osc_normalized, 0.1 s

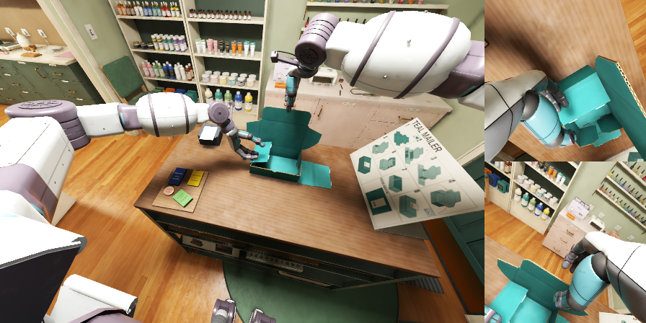R 740 -12 335, 0 0 -100, 100 4 0, 53, tips 21 21 153, 30 94 155, 6 95 154. L 646 84 138, 3 -94 -33, 1 -33 94, 50, tips 21 -22 154, 30 -94 155, 6 -92 155. Base. Head 14 49. Camera 111 21 660, 64 16 -75, 25 -97 0

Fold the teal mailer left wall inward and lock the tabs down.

[-0.129, 0.005, 0.004, -0.001, 0.003, 0.063, 0.23, -0.006, -0.040, 0.006, 0.006, 0.020, 0.009, 0.000, -0.005, 0.006, 0.000, 0.000, 0.000, 0.000, 0.000, 0.000, 0.03, 0.000, 0.000, 0.000, 0.000, 0.000, 0.000, 0.000, 0.000, 0.000, 0.000, 0.000, 0.000, 0.000, 0.000]
